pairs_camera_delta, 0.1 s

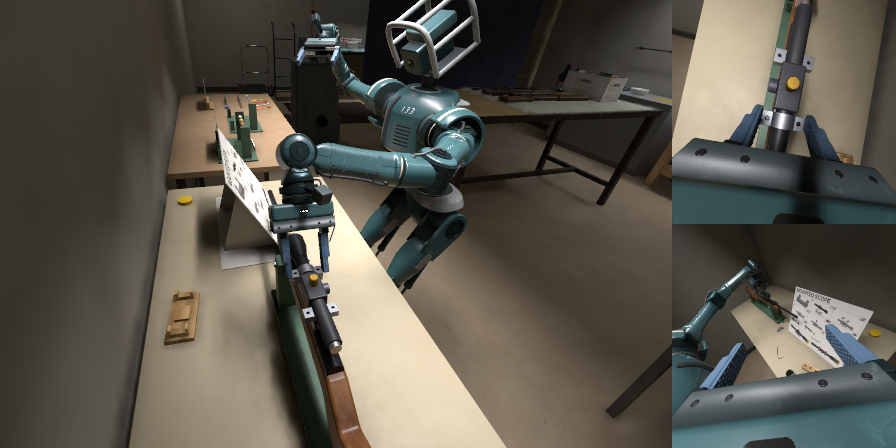R -69 -557 1121, -19 80 -57, -98 -10 18, 110. L -54 81 601, 9 99 11, -94 12 -31, 57. Base. Camera 629, 7 -83 -55

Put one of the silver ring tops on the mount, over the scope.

R: position x=+0 y=+0 z=+0 | L: position x=+0 y=+2 z=+1 grip=+17
